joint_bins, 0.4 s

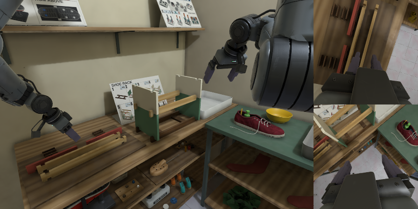R joints -29 -4 5 136 -58 -69 24, 329 -135 405, 49 28 -83, 50 -87 0, 94. L joints -44 13 35 88 -49 -16 -5, 126 452 160, 41 -17 -90, -38 -93 0, 36. Torso joints 780. Base. Camera -380 -121 565, 88 31 -37, 32 -95 -3

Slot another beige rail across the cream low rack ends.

128 128 128 128 128 128 128 255 136 137 119 107 129 136 111 97 128 128 128 128
